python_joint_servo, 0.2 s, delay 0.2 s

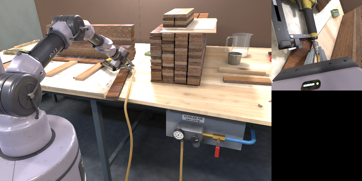R joints -51 65 57 -61 26 165, 587 562 819, 66 32 -68, 69 11 72, 19. Torso joints 17. Camera 154 -618 1259, 32 84 -43, 92 -39 -6
arm.servo_j([-0.897, 1.132, 0.996, -1.067, 0.460, 2.878])
arm.gripper.move(0.019)
torso.move(0.017)

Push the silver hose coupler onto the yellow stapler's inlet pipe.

arm.servo_j([-0.881, 1.161, 0.876, -0.647, 0.527, 2.444])
arm.gripper.move(0.000)
